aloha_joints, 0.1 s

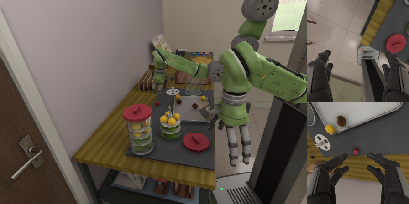R joints 13 11 20 84 107 140 49, 517 -382 159, 2 -33 -94, 55 79 -26, 46, tips 18 -31 147, 18 31 147, -18 31 146, -18 -31 146. L joints 4 -44 94 68 105 165 -169, 402 222 245, 0 0 -100, 0 -100 0, 126, tips 18 74 147, 18 -74 147, -18 -74 147, -18 74 147. Torso joints 841. Base. Camera 646 591 632, -7 -87 -50, -99 13 -8
[0.077, -0.765, 1.634, 1.194, 1.837, 2.872, -2.953, 1.00, 0.018, 0.074, 0.147, 0.018, -0.074, 0.147, -0.018, -0.074, 0.147, -0.018, 0.074, 0.147, 0.233, 0.196, 0.349, 1.473, 1.864, 2.438, 0.852, 0.36, 0.018, -0.031, 0.147, 0.018, 0.031, 0.147, -0.018, 0.031, 0.146, -0.018, -0.031, 0.146, 0.841, 0.000, 0.000, 0.000]

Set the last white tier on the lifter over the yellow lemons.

[0.077, -0.765, 1.634, 1.194, 1.836, 2.872, -2.953, 1.00, 0.018, 0.074, 0.147, 0.018, -0.074, 0.147, -0.018, -0.074, 0.147, -0.018, 0.074, 0.147, 0.323, 0.221, 0.342, 1.403, 1.925, 2.288, 0.542, 0.37, 0.018, -0.032, 0.147, 0.018, 0.031, 0.146, -0.018, 0.032, 0.146, -0.018, -0.032, 0.146, 0.841, 0.000, 0.000, 0.000]
